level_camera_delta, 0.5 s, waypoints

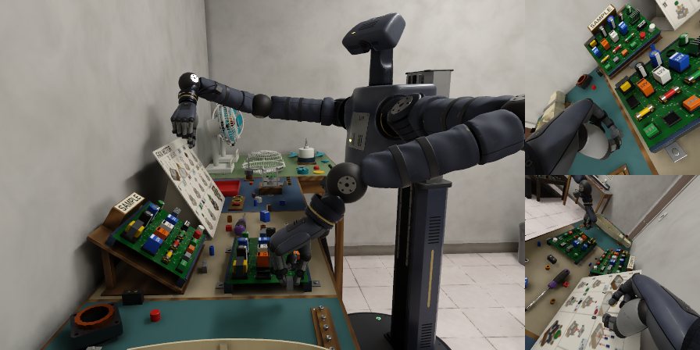R -235 138 1143, 0 100 0, -2 0 -100, 8, tips 15 31 124, 15 63 126, 7 44 74, -10 40 66, -21 39 59. L 42 347 632, 0 100 0, 100 0 -4, 2, tips 15 -34 124, 16 -58 125, 6 -44 70, -10 -40 61, -21 -39 55. Base. Camera 401, -1 21 98, 100 3 0

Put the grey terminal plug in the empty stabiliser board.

R500500500t500500500i500500500m500500501r500500501l500500500 L521472581500499500498t501492498i501507498m500500495r499499496l500499497 B500500500
